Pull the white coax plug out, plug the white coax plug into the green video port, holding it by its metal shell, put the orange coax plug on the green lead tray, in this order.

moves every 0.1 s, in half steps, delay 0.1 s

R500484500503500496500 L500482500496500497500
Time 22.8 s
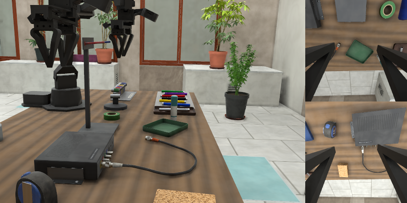C513 R451516403499600499511501599066 L477516485498600502512498599066

R504490501505490497500
R514498502504474499500
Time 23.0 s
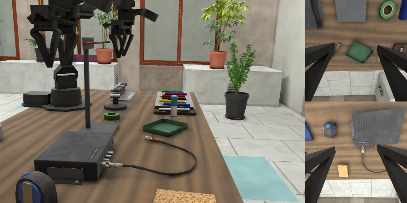C513 R451516403499600499511501599066 L477516485498600502512498599066

R524508503504446501500
R536522503504418503500
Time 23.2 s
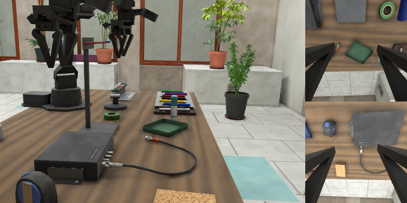C513 R451516403499600499502501600066 L477516485498600502512498599066

R544528504506398503500
R548530505508388503500
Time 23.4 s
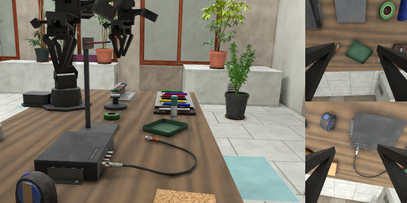C513 R453519403497600499477501597066 L477516485498600502512498599066

R548534505510384503500
R548534507510384503500
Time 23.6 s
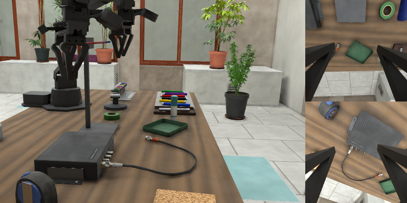C513 R457523403495600498447499585066 L477516485498600502512498599066

R549536507512384502500
R549536507512384502500
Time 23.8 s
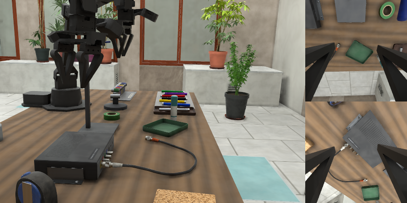C513 R460527404493600499422495562066 L477516485498600502512498599066

R549538507514384502500
R550538505514384502500
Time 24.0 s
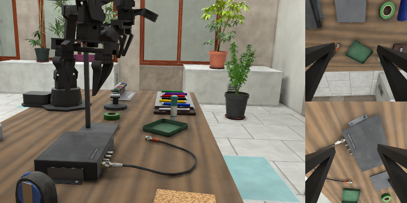C513 R463531404492600499406492532066 L477516485498600502512498599066

R548538505514384502500
R544538504516382502500
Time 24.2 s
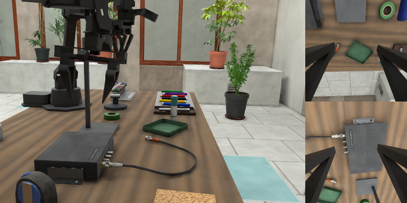C513 R466535404490599499401490499066 L477516485498600502512498599066

R540540506516384504500
R537540507518384505500
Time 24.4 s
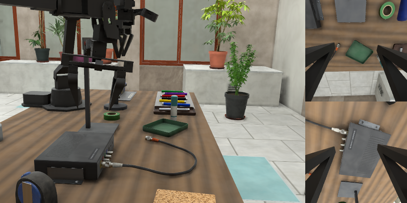C513 R469540404488599498407488465066 L477516485498600502512498599066

R535542507518384503500
R533542507520384503500
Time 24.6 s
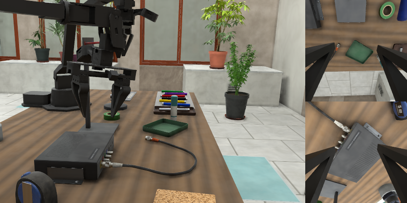C513 R471544405486599498424488436066 L477516485498600502512498599066

R528546504520390503500
R520554499518402505500
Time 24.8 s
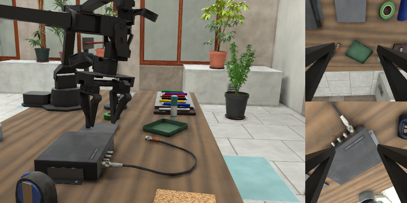C513 R473549405485599498450490414066 L477516485498600502512498599066

R514554498514424504500
R510552497510448503500
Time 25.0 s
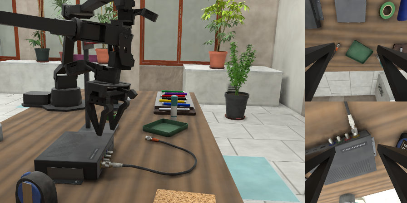C513 R475554405484599498476494403066 L477516485498600502512498599066

R506540499506470501500
R506526499
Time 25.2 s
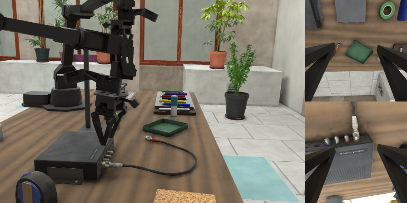C513 R475559405482598498490496401066 L477516485498600502512498599066

R505512497
R505502497
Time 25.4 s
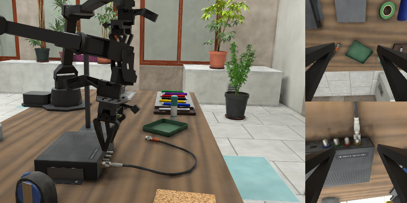C513 R475561405482598498493496400066 L477516485498600502512498599066

hold
hold
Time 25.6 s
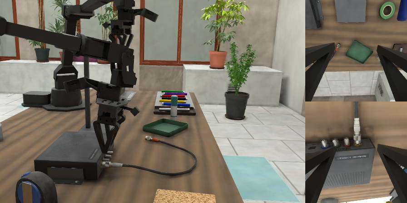C513 R475562405482598498493496400066 L477516485498600502512498599066

R506492499502500498460
R510490499506502499460
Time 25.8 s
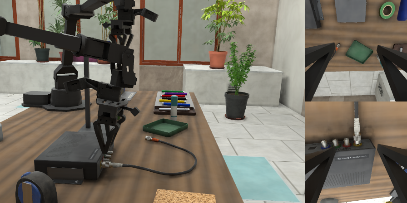C513 R475562405482598498493496400066 L477516485498600502512498599066

R514490498510502501460
R515500494515504508464
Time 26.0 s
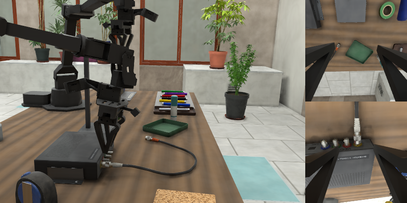C513 R475563405482598498493497400050 L477516485498600502512498599066

R512512488516506512500
R512516490516506512500
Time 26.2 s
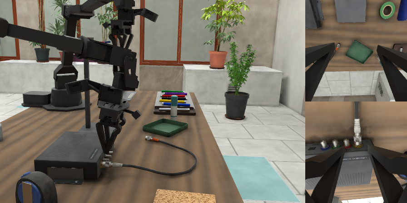C513 R476564405479598501493500400032 L477516485498600502512498599066

R509516493513506508500
R505512497
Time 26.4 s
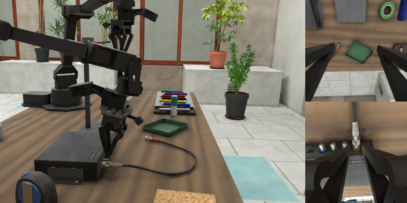C513 R476566403475597506491504400019 L477516485498600502512498599066

R502506500
hold
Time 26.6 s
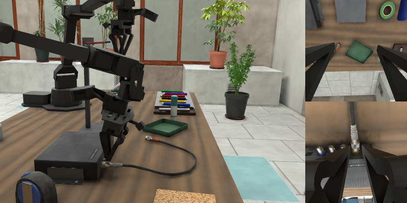C513 R476567403474596508490505401019 L477516485498600502512498599066

hold
hold
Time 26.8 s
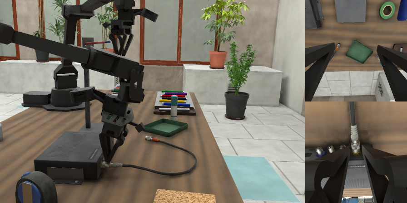C513 R476568403474596508490505401019 L477516485498600502512498599066

hold
R514492504505500497500
R520496505
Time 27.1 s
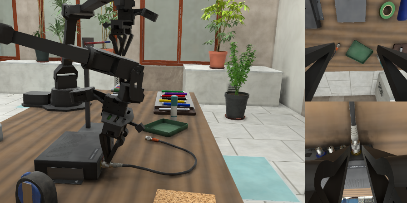C513 R476568403474596508490505401019 L477516485498600502512498599066

R516504502
R510510499504500499500
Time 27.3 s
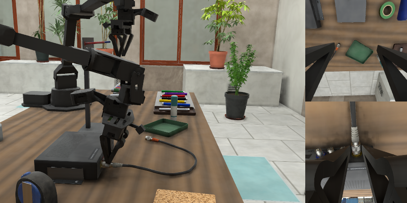C513 R477569404473596508490505401019 L477516485498600502512498599066

R506512499
R502512498
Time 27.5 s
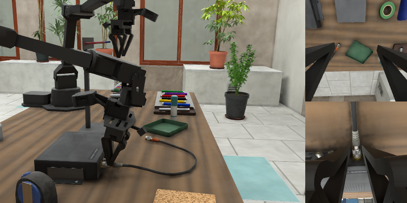C513 R477571404473596509490506401019 L477516485498600502512498599066

R504506499
hold
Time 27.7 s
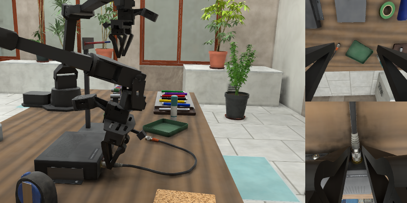C513 R477572403473596509490506401019 L477516485498600502512498599066

hold
hold
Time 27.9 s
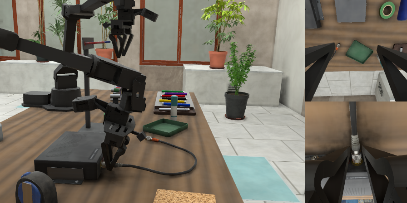C513 R477573404473596509490506401019 L477516485498600502512498599066

R506486499503500496482
R508482497
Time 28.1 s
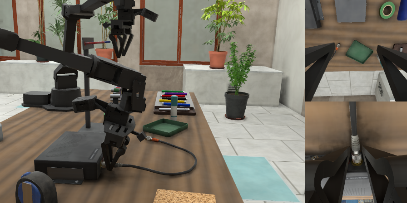C513 R477573404473596509490506401018 L477516485498600502512498599066

R523480491503502492500
R539478481503504490500
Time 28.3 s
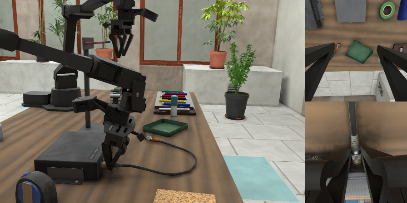C513 R477573403473596509490506401013 L477516485498600502512498599066

R552476473502506488500
R561476466502508486500
R568476463502510484500
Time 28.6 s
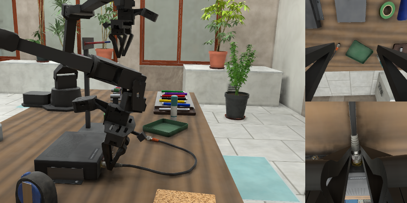C513 R477573403472596508490506401013 L477516485498600502512498599066

R570476460
R568476459
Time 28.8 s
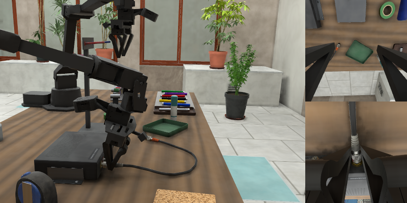C513 R478573403473596508491506401013 L477516485498600502512498599066

R560476462
R531480484
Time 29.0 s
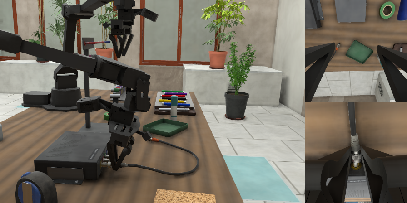C513 R482572401476597509489506401013 L477516485498600502512498599066

R506484513503498496500
R499484520
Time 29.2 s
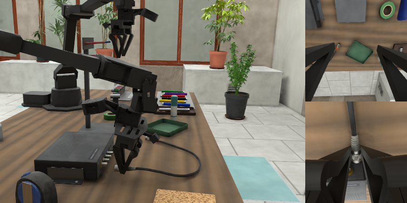C513 R485572397477597509485506401013 L477516485498600502512498599066

R499484518
hold
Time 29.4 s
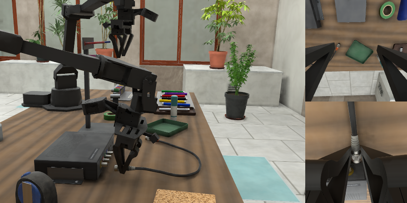C513 R485572398477597509486506401013 L477516485498600502512498599066

hold
R506482525503498496500
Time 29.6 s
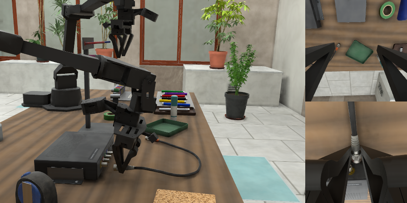C513 R484572399477597509487506401013 L477516485498600502512498599066

R506484543
R504484569502496498500
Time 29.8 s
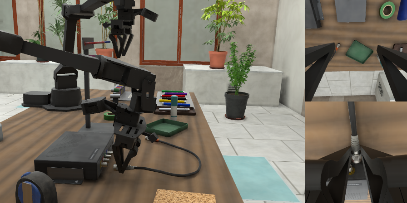C513 R484572399477597509487506401013 L477516485498600502512498599066

R501484589502494498500
R501482589
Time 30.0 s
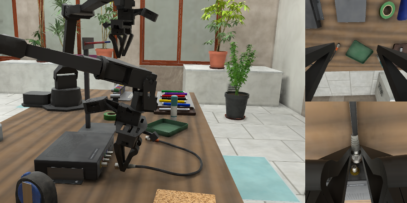C513 R485573402477597509487506401013 L477516485498600502512498599066

R499480579504494499500
R499472552
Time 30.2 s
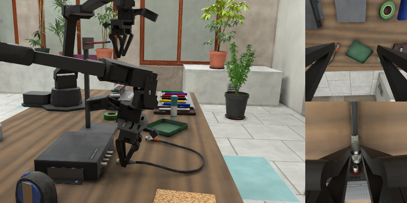C513 R485573409476597508489505401013 L477516485498600502512498599066

R498466528505498495500
R496464514
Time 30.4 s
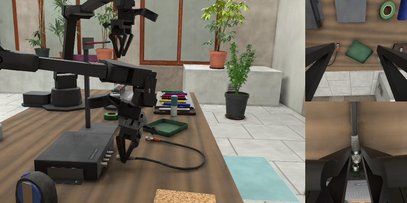C513 R484573414475596508490506401013 L477516485498600502512498599066

R497468508
R497464508
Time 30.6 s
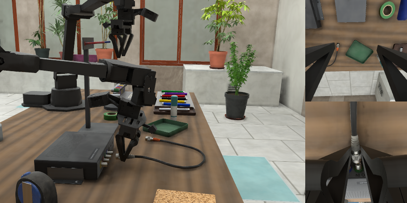C513 R484573414475596508491506401013 L477516485498600502512498599066

hold
hold
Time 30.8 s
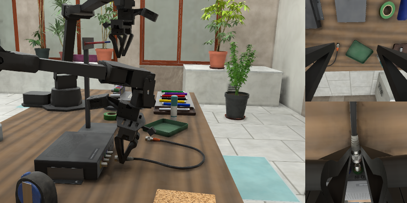C513 R483574414474596508490505401013 L477516485498600502512498599066

hold
R501454510
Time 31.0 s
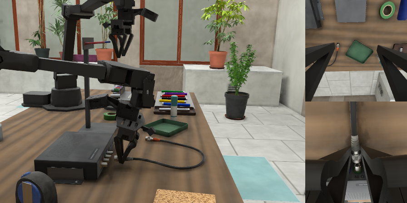C513 R483574414474596508490505401013 L477516485498600502512498599066

R497450510
R494450511
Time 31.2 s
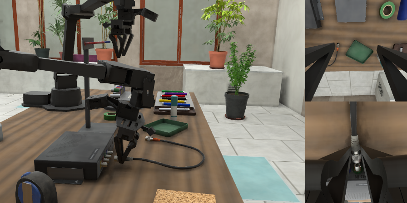C513 R483574414474596508490505401013 L477516485498600502512498599066

R494452511
R494458511
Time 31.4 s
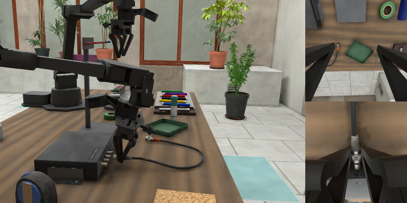C513 R482573414474596508490505401013 L477516485498600502512498599066

R492460511
R487460518507500493500
